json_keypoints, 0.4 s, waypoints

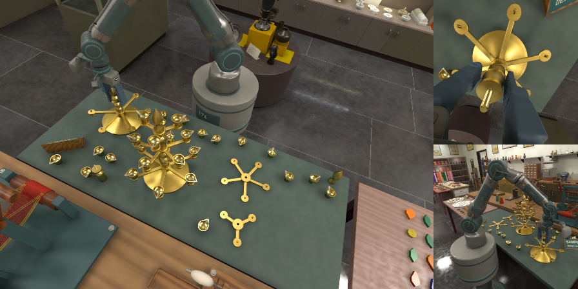R 443 -320 132, 0 1 -100, 18 -98 -1, 46. Base. Camera 869 425 878, -53 -26 -81, -54 83 9
{"arm": {"points": [443.2, -320.5, 251.5, 437.4, -287.3, 131.8, 449.4, -352.0, 131.3]}, "base": [0.0, 0.0, 0.000]}

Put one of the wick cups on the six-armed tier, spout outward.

{"arm": {"points": [446.9, -316.4, 340.6, 440.0, -281.6, 220.7, 455.0, -349.9, 220.4]}, "base": [0.2, 0.3, 0.000]}
